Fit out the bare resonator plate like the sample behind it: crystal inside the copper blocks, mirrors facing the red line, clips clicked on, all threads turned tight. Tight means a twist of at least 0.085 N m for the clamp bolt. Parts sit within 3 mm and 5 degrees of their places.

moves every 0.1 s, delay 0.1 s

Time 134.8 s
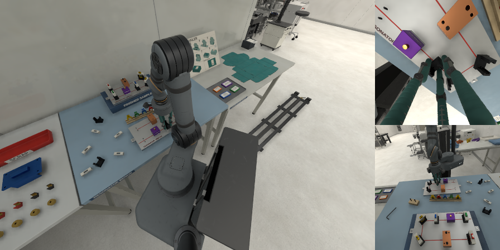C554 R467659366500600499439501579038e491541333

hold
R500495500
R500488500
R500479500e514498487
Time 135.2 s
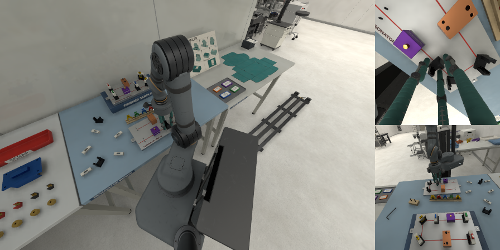C554 R467658366500600499439501579044e492541332

R498471500e516498484
R489470501500497500500e506498489
R474475503500493500500
R457483505499489500500
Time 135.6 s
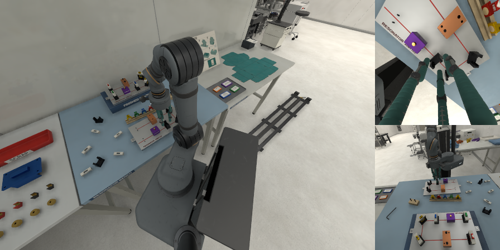C554 R464646366500600500437500578044e496540326

R444488506499486500500
R438493506500485500500
R437496506500484500500
R437499507500484500500
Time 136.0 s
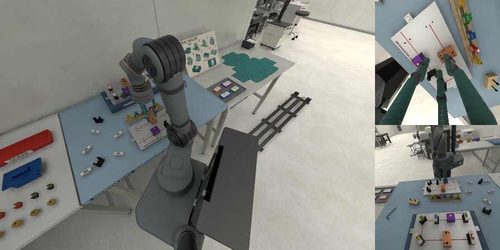C554 R442640368500600500423501564044e483541332

R436501507501484501500
R436502507501483501500
R437502507501484501500
R437504507501484501500
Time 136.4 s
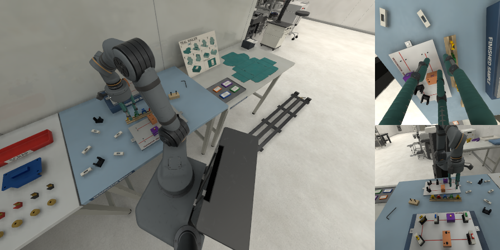C554 R414640371501600499410501543044e460546339

R436505507501484501500
R436506507501484501500
R437506507501484501500
R439507508501484501500
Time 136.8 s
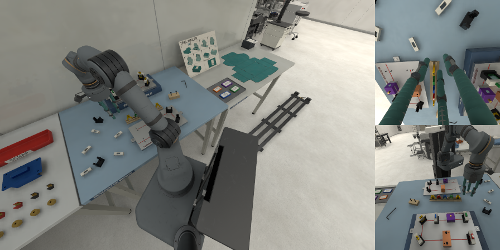C554 R386643373501600499402502519044e436556344

R440508508501485501500
R448509507501487502500
R457508505502489503500
R472506505503493503500
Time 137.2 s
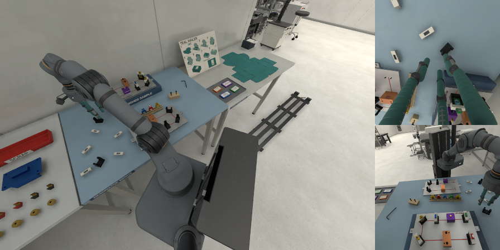C554 R361646375501600499400501497044e412574346

R485504504503496503500
R493502503
hold
hold
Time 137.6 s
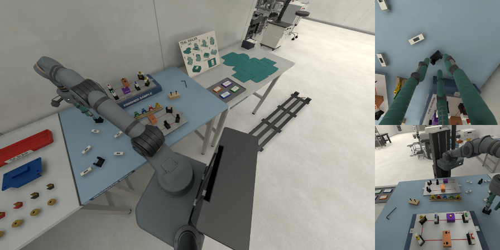C554 R353649376498600502401498489044e405581345

hold
hold
hold
hold
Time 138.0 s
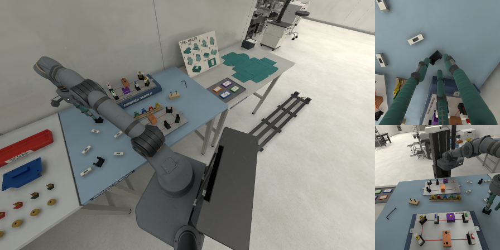C554 R353648376498600502401498490044e406581345

R500508499
R500518499499500499500
R500527500498501498500
R499532500
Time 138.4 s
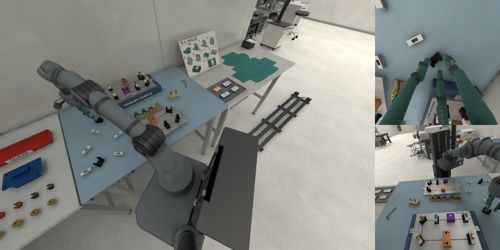C554 R353654376499600501401499490044e405582346

R500526500499500499500e500513505
R501514500
R500505501
R499501500
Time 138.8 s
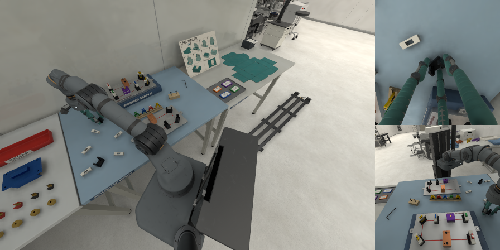C554 R353663376501600500400501490044e405587347

hold
hold
R500500500500500500479
R500500500
hold
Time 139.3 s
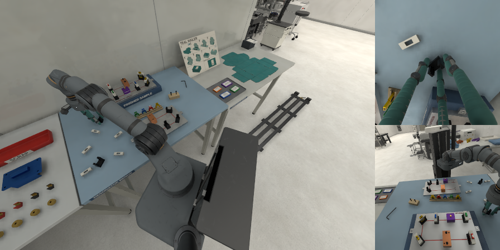C554 R353663376500600500400500490044e405587348

hold
hold
hold
hold
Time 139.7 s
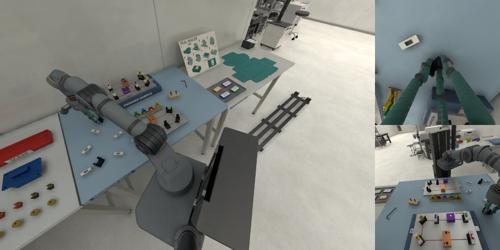C554 R353663376500600500400500490032e405587348

hold
R500499500
R502494500
R505488499500502500500
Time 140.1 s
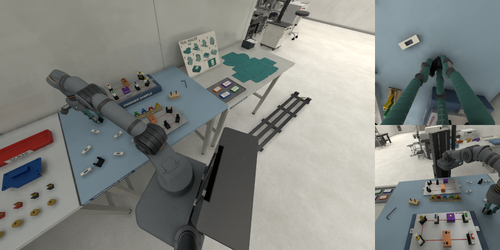C554 R353663376500600500400500490031e405587348

R518484496500508500500
R533482492500513500500
R547483488500519500500
R556487485499523500500
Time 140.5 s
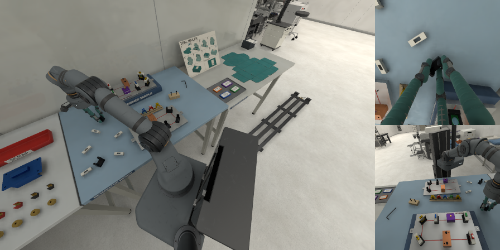C554 R360657374500600501400500501031e414576347

R559492484498524500500e554465495
R559495484498525499500e552473494
R559498484498525498500
R559500484498525499500
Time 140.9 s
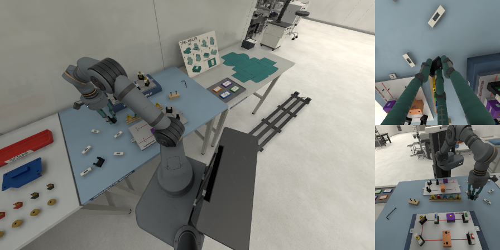C554 R385653368499600501407498537031e438560344

R557501485499524499500
R555502486499523499500
R545504488498519498500
R533505492498514498500
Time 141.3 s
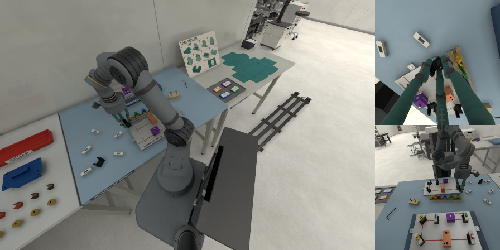C554 R410653362499600501427498568031e459550339

R519505496499508499500
R509504498500504499500
R503502499
hold
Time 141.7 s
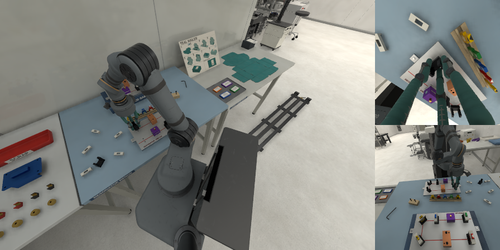C554 R420655360500600500438500578031e466548337

hold
hold
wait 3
R500500499
R500501499
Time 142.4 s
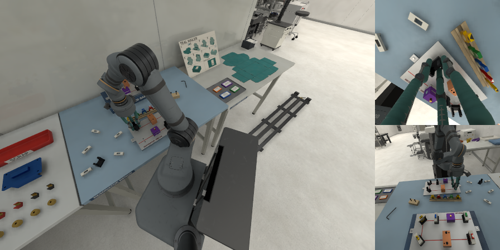C554 R421655360500600500438500578031e466548337

R500503499
R500505499500501501500
R500505499
R500504500
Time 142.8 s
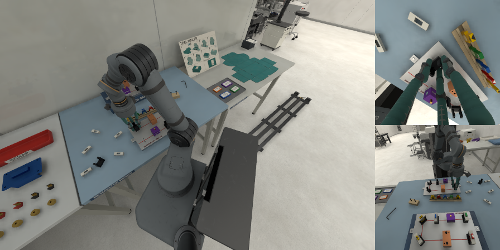C554 R421656359500600500438500579031e465548337

R500504500
R500504500
R500504500
R500504500
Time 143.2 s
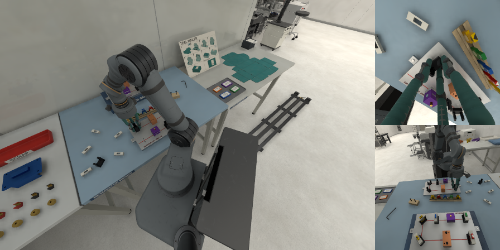C554 R420658359500600500439500579031e465549338

R500503500
hold
hold
R500500500
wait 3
R500500500500500500513
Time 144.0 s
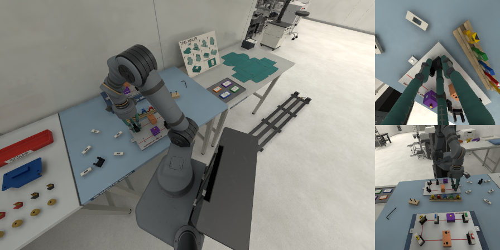C554 R420659359500600500438500579031e464549338

hold
hold
hold
hold
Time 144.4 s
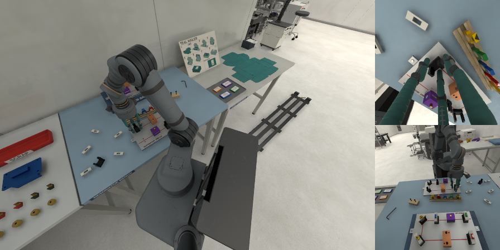C554 R420659359500600500438500579044e464549338

hold
R500498500
R500493500
R500485500
R500475499500499500500
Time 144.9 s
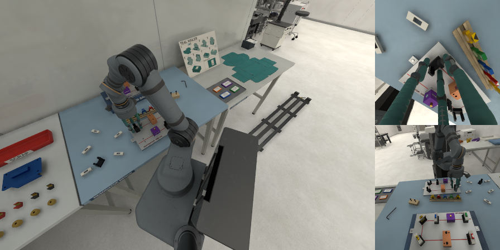C554 R421658359500600500439500579044e465548338

R498471496500495499500
R491475487500484499500
R484483478500473499500
R478489469500462500500
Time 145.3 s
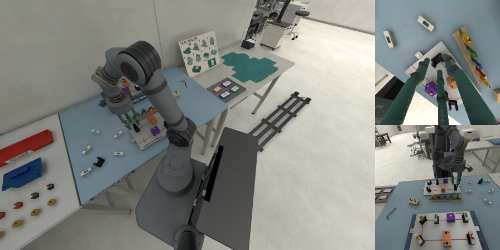C554 R419646357500600500430500571044e468545334

R474493464500455500500
R473497462500453499500
R473499462500453500500
R473501462500453500500
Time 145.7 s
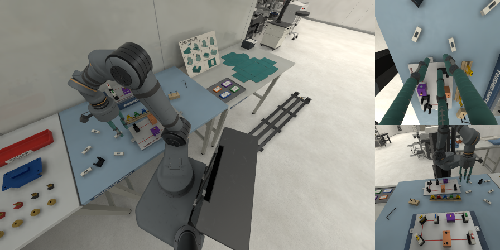C554 R408643342500600500401500514044e462545329

R474502462500453500500
R473503462499453500500
R472504462499453500500
R473506463500454500500
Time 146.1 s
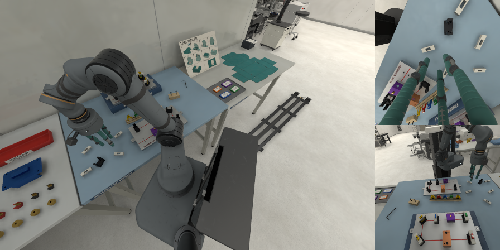C554 R396644324500600500417500445044e452546323

R475507465500457501500
R480506471500464501500
R485506479499474501500e485507491
R491506488499484500500e492507496
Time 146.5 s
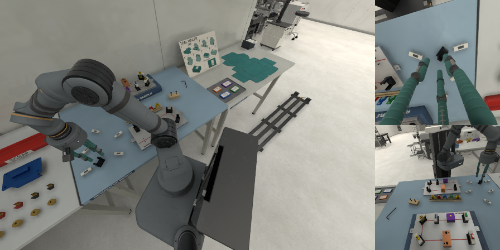C554 R386646309501600501467501405044e441549316

R496504495500492500500
hold
R500500499499500501500
hold
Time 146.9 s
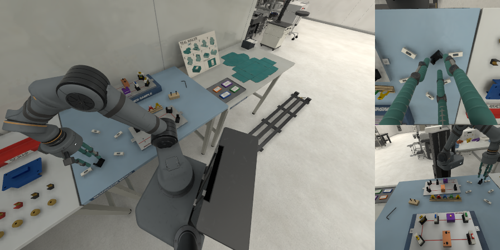C554 R383648305501600501483501401044e438551314

hold
hold
hold
hold
R500508500
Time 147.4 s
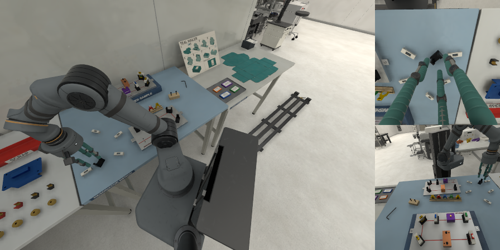C554 R383648305500600500483500402044e438551315

R501518499
R501528499
R500532499
R500526500
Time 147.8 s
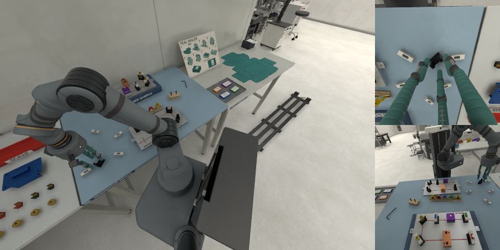C554 R384656305500600500483500402044e436553314

R500514500
R500505500
R500501500
hold
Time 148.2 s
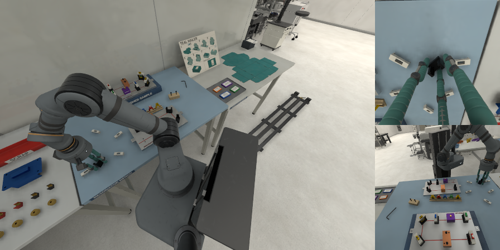C554 R384663305500600500483500402044e433556314

hold
R500500500501500500479
hold
hold
hold
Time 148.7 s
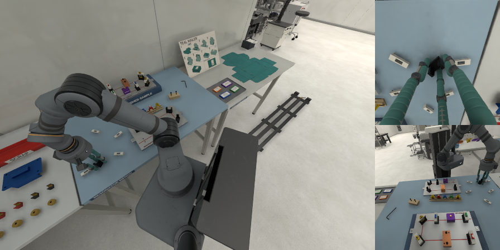C554 R384663305500600501483501402039e433556314

hold
hold
hold
hold
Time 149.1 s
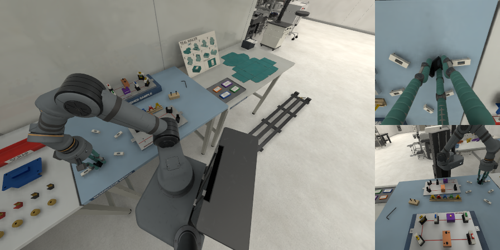C554 R384663305500600501483501402031e433556314

R500499500
R502493501
R506487503500498500500
R518483511500492500500
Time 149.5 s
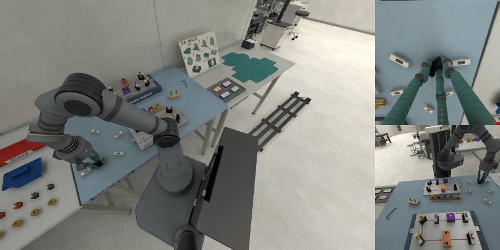C554 R384662305500600501483501402031e434555314

R532482520500485500500
R545485527500480499500
R553490531500477499500
R555494533500475499500
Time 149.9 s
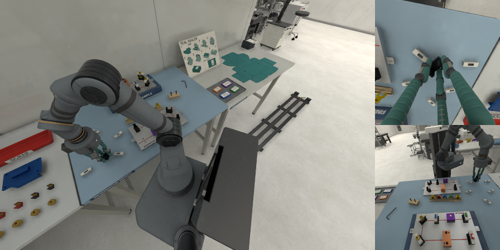C554 R397655313499600501503501400031e448548319

R556497533500475498500
R555500533500476498500
R553502532501476499500
R544504527501480499500
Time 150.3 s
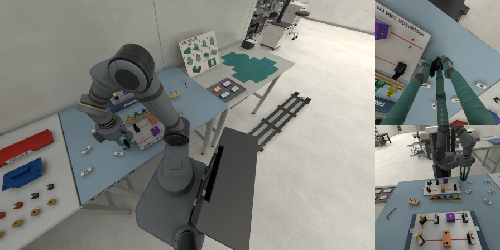C554 R421653328499600500540500408031e469543324

R534505520501485499500
R520505513501491499500
R510504507500496499500
R503503503500498499500
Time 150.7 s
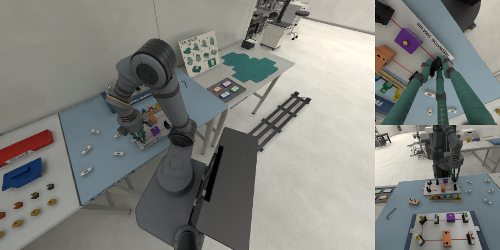C554 R436655338499600500561501420031e481541326

hold
hold
hold
hold
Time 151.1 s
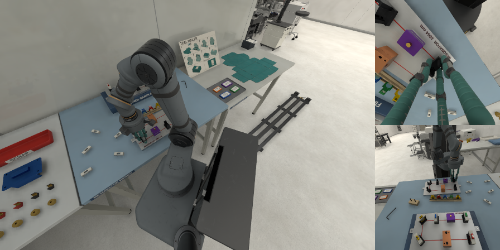C554 R437656338500600500562500422031e480541326

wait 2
R500501500
R500503500
R501504500
R501504500
R500504500
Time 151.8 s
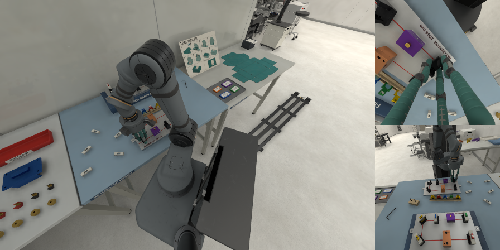C554 R437657338500600500562500422031e480542327

R500504500
R500504500
R500504500
R500503500
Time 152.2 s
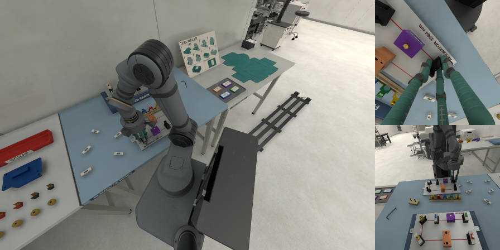C554 R437659338500600500562500422031e478542327

hold
hold
R500500500
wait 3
R500500500500500500510
hold
hold
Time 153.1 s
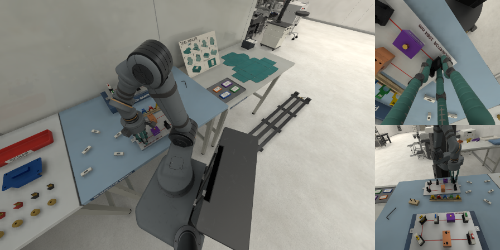C554 R437659338500600500562500421031e478542327

hold
R500498500
R500493500
R500485500
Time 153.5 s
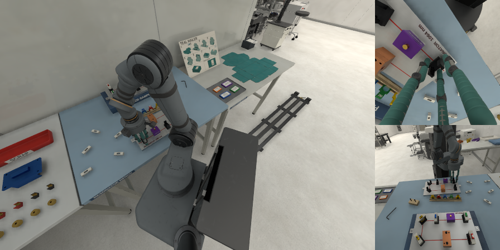C554 R437659338500600500562500421041e478542327

R500474500
R501469504500503500500
R503472515500511499500
R504478530500521499500
